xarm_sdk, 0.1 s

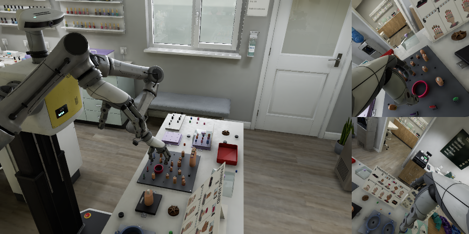R 514 -259 573, 0 0 -100, 100 0 0, 104, tips 9 -10 133, 25 112 135, 7 113 135, -11 113 131. L 472 201 68, 0 0 -100, -99 -14 0, 60, tips 12 -13 134, 26 -89 135, 6 -89 135, -11 -43 71. Base. Camera 811 -812 951, -20 85 -49, 97 24 1
right.set_servo_cartesian([514.4, -258.9, 572.7, -179.9, 0.0, 90.0])
right.set_gripper_position(850)
right.move_thumb(8.8, -10.0, 133.1)
right.move_index(24.9, 112.2, 134.9)
right.move_middle(6.5, 112.7, 135.3)
right.move_ring(-11.4, 113.1, 131.3)
left.set_servo_cartesian([471.8, 200.5, 68.0, -179.9, -0.2, -82.1])
left.set_gripper_position(491)
left.move_thumb(12.4, -12.6, 133.6)
left.move_index(25.5, -88.5, 135.1)
left.move_middle(6.3, -88.8, 135.2)
left.move_ring(-10.8, -43.5, 71.0)
base.move(0.0, 0.0, 0.0)

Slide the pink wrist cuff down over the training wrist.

right.set_servo_cartesian([514.5, -259.1, 572.7, -179.9, -0.1, 90.0])
left.set_servo_cartesian([471.8, 200.3, 65.3, -180.0, -0.2, -82.6])
left.move_index(25.3, -87.8, 135.7)
left.move_middle(6.3, -88.4, 135.7)
left.move_ring(-10.8, -43.5, 71.1)
base.move(-0.1, -0.1, 0.0)
